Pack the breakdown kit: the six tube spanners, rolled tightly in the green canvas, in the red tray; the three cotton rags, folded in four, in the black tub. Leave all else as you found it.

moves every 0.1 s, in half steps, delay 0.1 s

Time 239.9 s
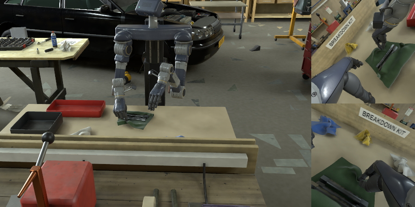C525 R453732667525597496485500401000t513541625i519552626m507545562r490543556l478542551e431720762 L498711678500600500555500584096t515512623i521396625m504394625r488393622l472396602e539717743

R498502490500504506500
R498500490500502506500
R498500490500502506500
R498502490502504504500
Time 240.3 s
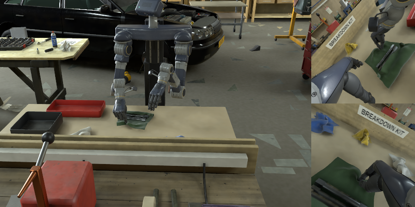C525 R452732665520598496483500401000t513541625i519552626m507545562r490543556l478542551e430719759 L498711678500600500555500584096t515512623i521396625m504394625r488393622l472396602e539717743

R498502490502504504500
R500500492
R500500494500500503500
R498498496500502503500
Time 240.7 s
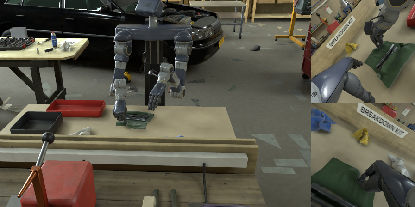C525 R452733663518598497481500402000t513541625i519552626m507545562r490543556l478542551e429719757 L498711678500600500555500584096t515512623i521396625m504394625r488393622l472396602e539717743

hold
R501498501499500501500
hold
hold
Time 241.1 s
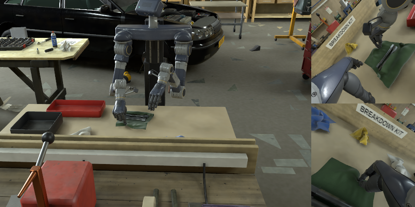C525 R451733662516599497480500402000t513541625i519552626m507545562r490543556l478542551e429719757 L498711678500600500555500584096t515512623i521396625m504394625r488393622l472396602e539717743

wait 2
Rt502507497i499492497m500500503r500499502l500499501
Rt502496499i498504499m500498507r500497505l501498505
Rt502489500i497511499m500499507r500499506l501498506
Rt503488500i497512499m500500506r500499505
